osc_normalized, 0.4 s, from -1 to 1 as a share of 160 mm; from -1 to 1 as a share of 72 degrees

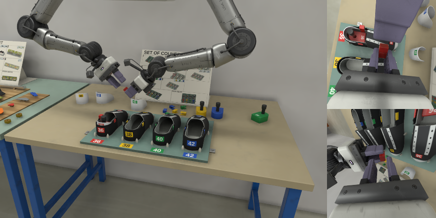R 161 -37 210, 0 71 -70, 0 -70 -71, 27. L 159 12 167, -1 -71 -71, -100 1 1, 17. Base. Camera 1135 397 538, -89 -22 -39, -24 97 2

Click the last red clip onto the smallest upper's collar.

[-0.001, 0.121, -0.148, 0.005, 0.010, -0.001, 0.42, 0.000, 0.000, 0.000, 0.000, 0.000, 0.000, 1.00, 0.000, 0.000, 0.000]
